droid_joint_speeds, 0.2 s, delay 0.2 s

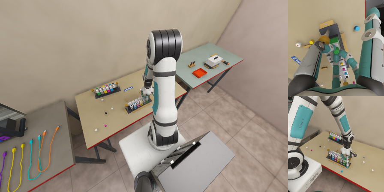R joints 23 26 127 0 28 -131, 437 -162 101, 0 0 -100, -30 95 0, 16, tips 0 -14 144, 99 -32 140, 11 13 145, -9 14 145, -89 -29 145. Torso joints 785. Base. Camera 3 147 861, 49 -31 -82, -53 -85 0

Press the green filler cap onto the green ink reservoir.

[-0.01, -0.13, 0.01, 0.00, 0.12, 0.01, 0.71, 0.000, -0.030, 0.002, 0.000, 0.000, 0.000, 0.000, 0.000, 0.000, 0.003, -0.005, 0.001, -0.014, -0.009, -0.012, 0.000, 0.000, 0.000, 0.00]
